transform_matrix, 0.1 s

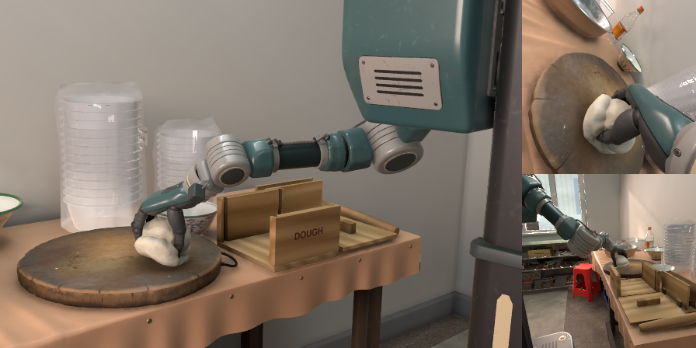R 557 45 63, 23 -5 -97, 85 50 17, 45, tips 14 11 126, 21 70 124, 4 71 125, -12 84 121, -28 80 109. Base. Camera -353 757 446, 66 -72 -21, -73 -68 2
matrix: -0.482 0.846 0.229 0.557 0.862 0.504 -0.048 0.045 -0.156 0.174 -0.972 0.063; gripper: 0.045; thumb: 0.014 0.011 0.126; index: 0.021 0.070 0.124; middle: 0.004 0.071 0.125; ring: -0.012 0.084 0.121; little: -0.028 0.080 0.109
base: 0.000 0.000 0.000

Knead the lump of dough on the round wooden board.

matrix: -0.368 0.910 0.190 0.572 0.928 0.371 0.022 0.051 -0.050 0.185 -0.982 0.071; gripper: 0.001; thumb: 0.018 0.046 0.118; index: 0.021 0.053 0.119; middle: 0.004 0.056 0.121; ring: -0.012 0.078 0.121; little: -0.027 0.076 0.109
